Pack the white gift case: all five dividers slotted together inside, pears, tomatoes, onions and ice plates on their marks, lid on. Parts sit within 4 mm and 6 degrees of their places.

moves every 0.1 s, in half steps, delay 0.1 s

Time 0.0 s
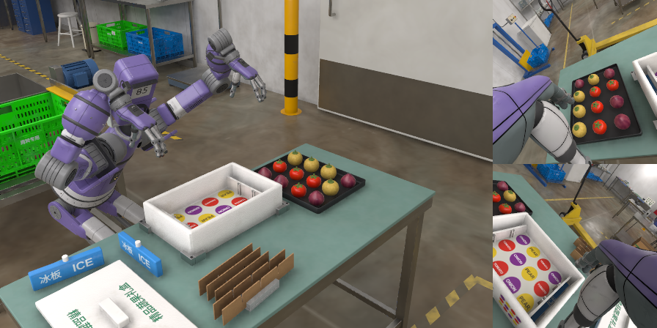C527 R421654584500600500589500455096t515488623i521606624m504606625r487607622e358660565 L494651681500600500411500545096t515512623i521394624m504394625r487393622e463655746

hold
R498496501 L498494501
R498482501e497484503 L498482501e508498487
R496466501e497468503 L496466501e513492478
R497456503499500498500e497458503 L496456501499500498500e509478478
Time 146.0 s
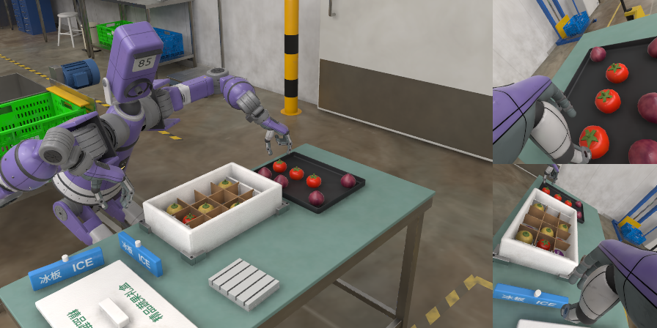C527 R407667528500600501591500542032t515523624i521570626m504570626r487570622e329658536 L524704673503600492400503502033t515486624i515420626m506457574r490460566e465656747

L501516496t500502500i500498500
L500534494
L500544494
L501546496
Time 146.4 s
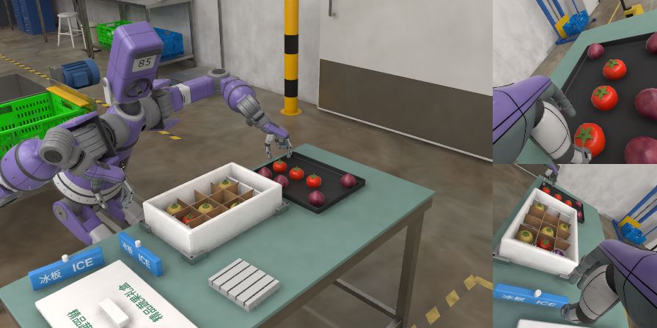C527 R407667529500600501591500542032t515523624i521570626m504570626r487570622e329658536 L524709672503600492400503502035t515488624i515419626m506457574r490460566e466657746

L500540500
L500528500
L500514500
hold
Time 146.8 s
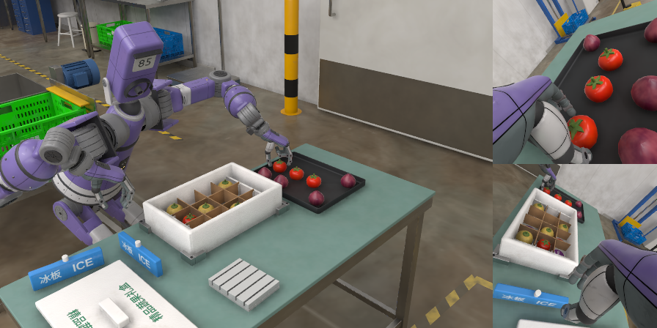C527 R407667529500600501591500542032t515523624i521570626m504570626r487570622e329658536 L524716672503600492400503502036t515488624i515418626m506457574r490460566e467658745

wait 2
Lt500494500i500505500
hold
Li500505500
Lt500496500i500506500
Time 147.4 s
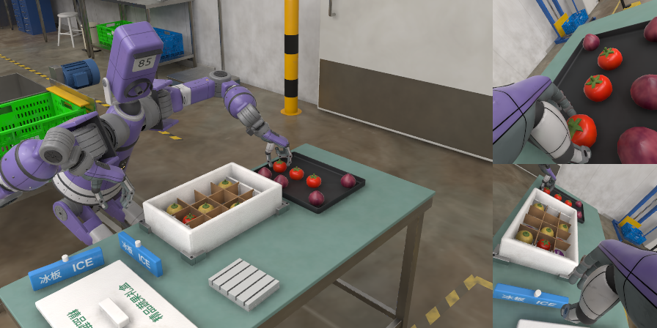C527 R407667529500600501591500542032t515523624i521570626m504570626r487570622e329658536 L524716672503600492400503502030t515484624i515422626m506457574r490460566e467659745

Lt500501500i500501500
Lt501497499i501504499
Lt501492499i501508499m500500497r500500498
Lt501488498i501511498r500500497
Lm500500497r500500497
Lt500488498i501512498m500500497r500500497
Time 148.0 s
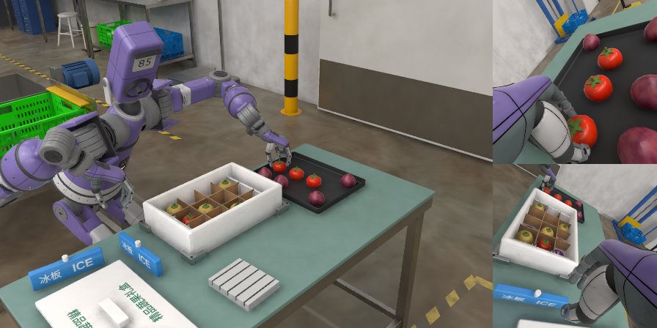C527 R407667529500600501591500542032t515523624i521570626m504570626r487570622e329658536 L524716672503600492400503502026t515482624i515425625m506457572r490460564e467659745

Lm500500497r500500497
Lm500500497r500500497
L500496500m500500497r500499497
L500490500
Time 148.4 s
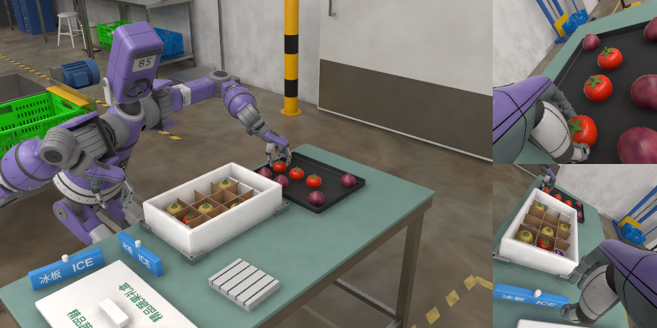C527 R407667529500600501591500542032t515523624i521570626m504570626r487570622e329658536 L524716672503600492400503502025t515481624i515427625m506457568r490460560e467659745

L500478500m500500497r500499498
L499466498
L496450495m500499498r500499498
L494428489
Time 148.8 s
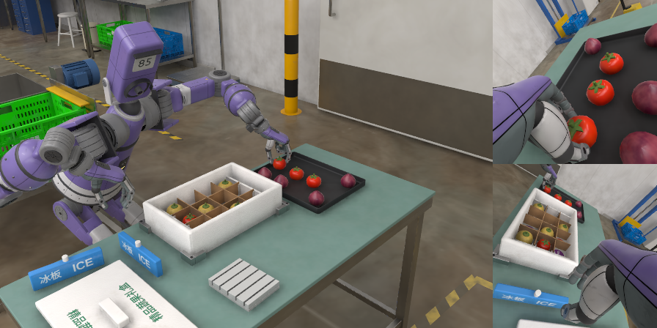C527 R407667529500600501591500542032t515523624i521570626m504570626r487570622e329658536 L524712672503600492400503502025t515481624i515427625m506456565r490458557e466658745

L487414477e514474486
L479410459500498500500m500499499r500499499e522466473
L469422439e534462458
L459444423
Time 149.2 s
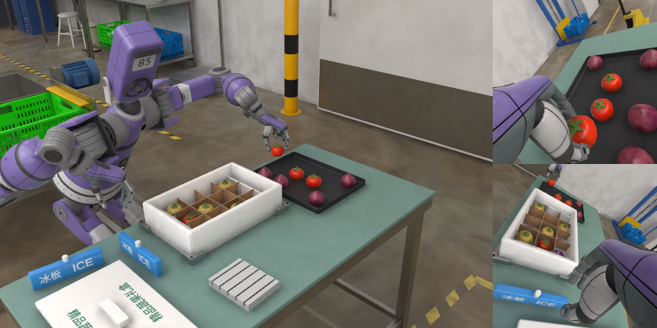C527 R407667529500600501591500542032t515523624i521570626m504570626r487570622e329658536 L522697668503600492400503502025t515481624i515427625m506455564r490458556e469653743

R499500498 L453464411501498502500
L451486407
L451500405500498500500e545478413
L451508405e539476403
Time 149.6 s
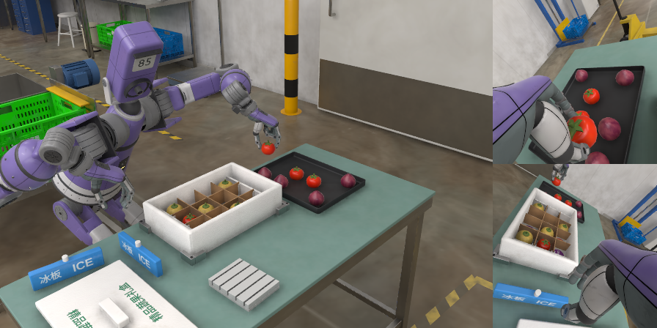C527 R407667528500600501591500542032t515523624i521570626m504570626r487570622e329658536 L511686648503600492400503500026t515481624i515427625m506455563r490457555e479646728

L451510407500498500500e533480399
L450510408e527488392
L448510404e520488391
L448512402498498501500e512492387
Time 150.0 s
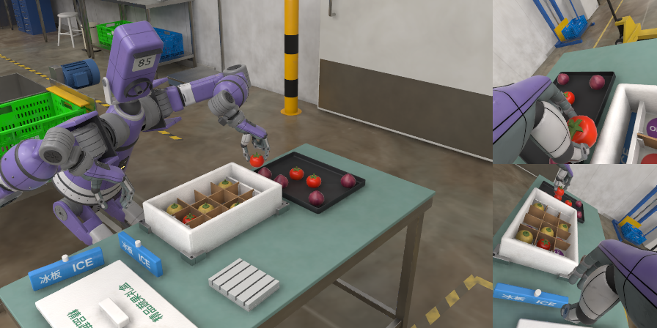C527 R407667528500600500591500542032t515523624i521570626m504570626r487570622e329658536 L501688628503600492400503498026t515481624i515427625m506455563r490457555e487642706

L449510406e502492389
L449510406
L450510403e483486387
L450512403500498500500e472480389
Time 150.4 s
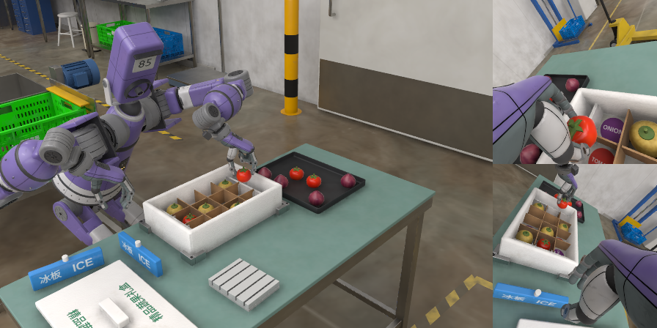C527 R407667528500600501591500542032t515523624i521570626m504570626r487570622e329659535 L490691607503600492400503497026t515481624i515427625m506455563r490457555e488641681

L449510406e465486391
L451510411e463498405
L455510416497498499500
L464510430
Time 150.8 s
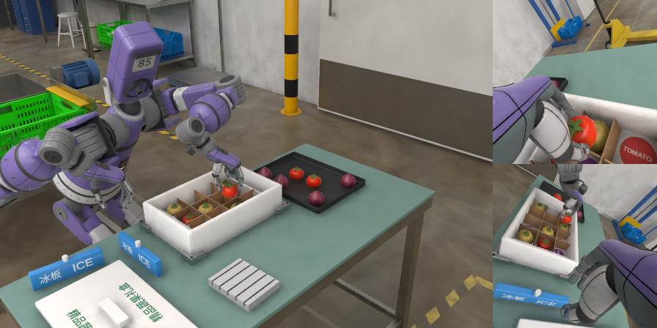C527 R407667528500600501591500542032t515523624i521570626m504570626r487570622e329659536 L479693586503600493400503496026t515481624i515427625m506455563r490457555e481638658

L473514450
L485522471
L494522489e497522486
L499512498e500514494
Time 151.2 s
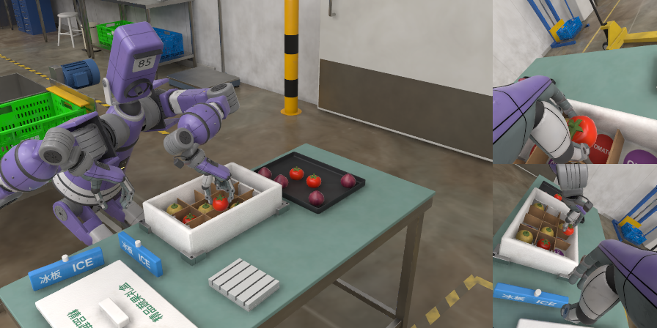C527 R407667528500600501591500542032t515523624i521570626m504570626r487570622e329659536 L473697575504600492400503495026t515481624i515427625m506455563r490457555e475641646

Le503506501
hold
Lt502488498i501510498
L497508499
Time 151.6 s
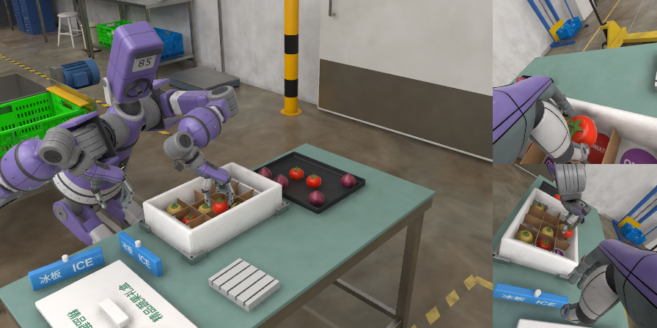C527 R407667528500600501591500542032t515523624i521570626m504570626r487570622e329658536 L473698575504600492400503495026t515481624i515427625m506455563r490457555e476643646

L495520498
L495532498503500501500
L497542499e505544496
L500542500e505548496
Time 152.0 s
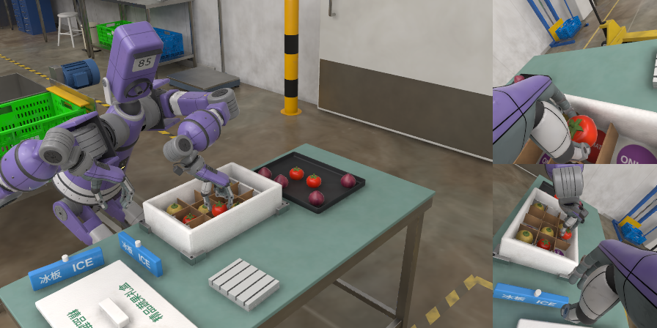C527 R407667528500600501591500542032t515523624i521570626m504570626r487570622e329658536 L472701574503600492400503495026t516481624i515427625m506455563r490457555e475646645

L501536502
L500528500
L500524500t500489498
L500516500e499520498
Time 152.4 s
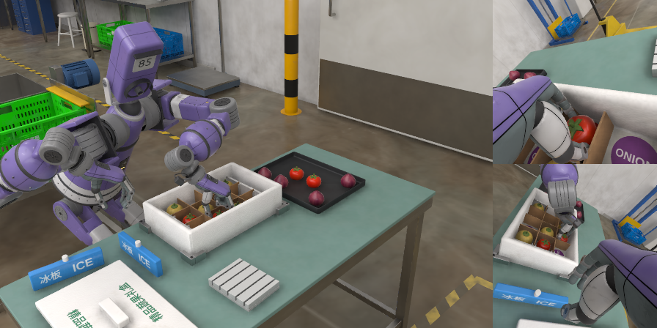C527 R407667528500600501591500542032t515523624i521570626m504570626r487570622e329659536 L472710574503600493400503495026t516481624i515427625m506455563r490457555e476653645

hold
hold
hold
hold
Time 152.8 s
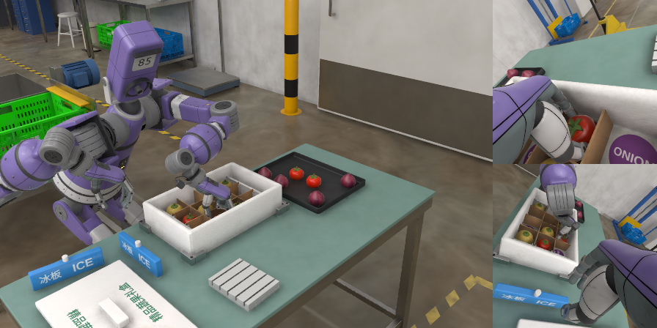C527 R407667528500600501591500542032t515523624i521570626m504570626r487570622e329658536 L472712574503600493400502495025t516480624i515426625m506455563r490457555e476656645

hold
Lt500495499i501506499
L498500501t499500500i500501500
Lt500501500i500499500
L498498501t500502500i500499500
L498492501t500503500i500498500
L500484500i500498500
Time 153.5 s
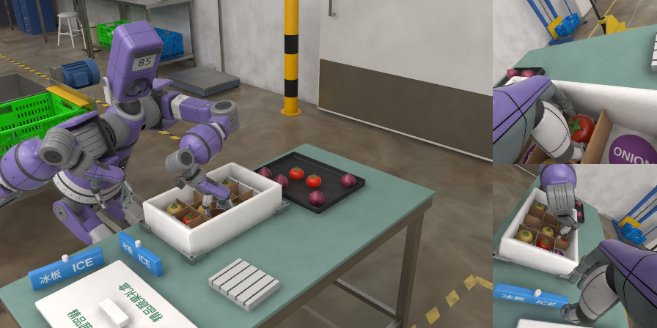C527 R407667528500600501591500542032t515523624i521570626m504570626r487570622e329658536 L472712574503600493400502495026t515480624i515424625m506455563r490457555e476656645

L500472500t501504500
L497460499499502498500t501505500
L491448499499512498500i499498500
L487448500502522499500t500502500i500499500m500501504r500501503
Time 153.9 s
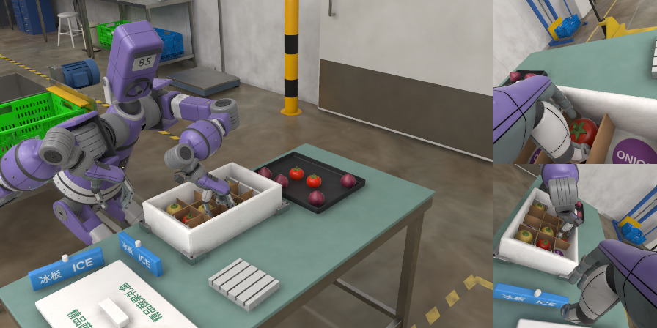C527 R407667528500600501591500542032t515523624i521570626m504570626r487570622e329658536 L472707574503600492400503496030t516483624i515422625m506455563r490457555e476653645

L485464501502530499500m500502507r500501505
L481488500502536499500m500502508r500501505
L481500500502538499500m500500506r500501505e512490521
L481502500502538499500m500500504r500501505e513492523
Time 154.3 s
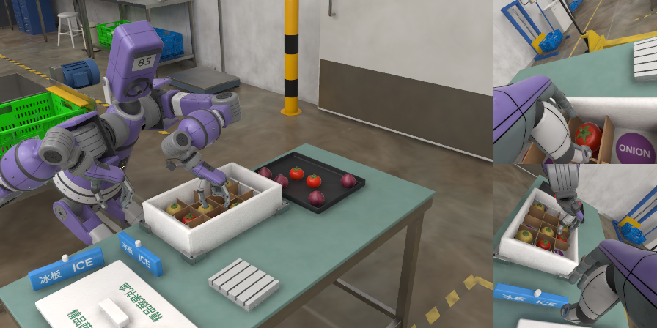C527 R407667528500600501591500542032t515523624i521570626m504570626r487570622e329658536 L469699574503600493402504517031t516485624i515421625m506457570r490458560e478649649

L481500500501538497500r500501504e513496523
L481498500501536497500r500501503e513498523
L481502500502536499500e509496520
Re502500499 L481502500502538499500
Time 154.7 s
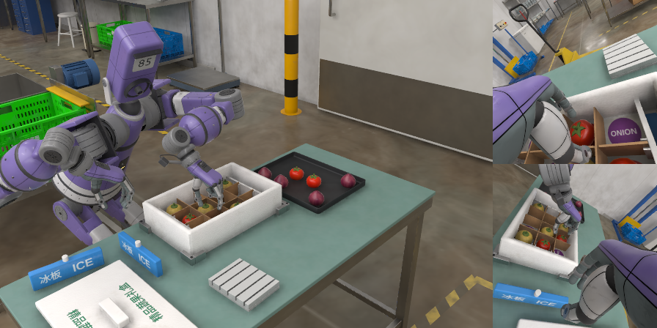C527 R407667528500600501591500542032t515523624i521570626m504570626r487570622e329659536 L464699574502600493411505544031t516485624i515421625m506457574r490459565e481647653

L481502500502538499500
L481502500502536499500
L481498500499536498500
L479500501502538499500e507496519
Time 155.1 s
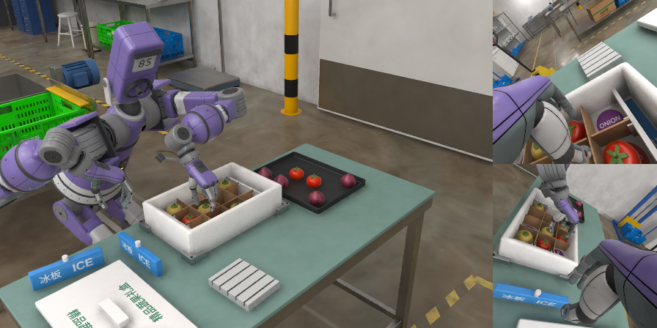C527 R407667528500600501591500542032t515523624i521570626m504570626r487570622e329659536 L460700574502600494427505568031t516485624i515421625m506457574r490460566e483648658

L479500501502538499500
L481500500502538499500
L481504500502538499500
L480502499502538499500
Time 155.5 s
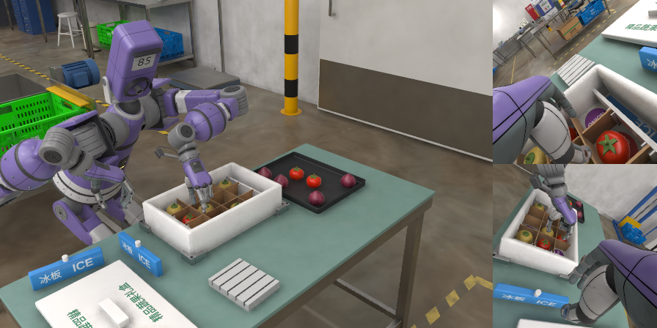C527 R407667528500600501591500542032t515523624i521570626m504570626r487570622e329658536 L456700575501600495448505586031t516485624i515421625m506457574r490460566e485648662

L481500500502536499500
L481500500501536497500
L479500501501538497500e504496511
L481500500502536499500
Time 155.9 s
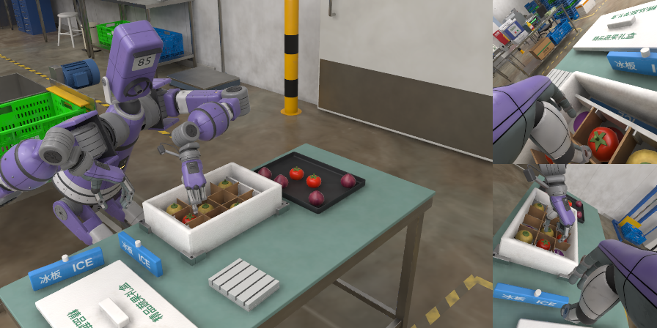C527 R407667528500600501591500542032t515523624i521570626m504570626r487570622e329658536 L451700575502600496475505597031t516485624i515421625m506457574r490460566e486649664

L485500501502530499500
L487500500500524500500
L489502500500520500500
L494500500500514500500
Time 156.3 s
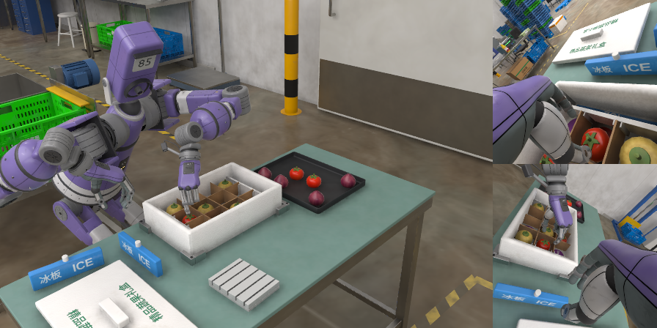C527 R407667528500600501591500542032t515523624i521570626m504570626r487570622e329658536 L448700575502600496498504600031t516485624i515421625m506457574r490460566e486649666

hold
L500500500
hold
hold
L498516501502502499500t499497501i500503500
